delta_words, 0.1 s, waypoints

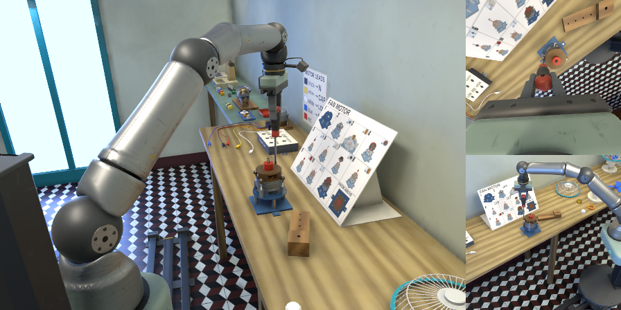R 106 324 1103, 0 100 0, -43 0 -90, 29. Base. Camera 610, -2 38 93, 100 7 0

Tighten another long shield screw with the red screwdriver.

R right 1 ccw 34 close 9 B500500500
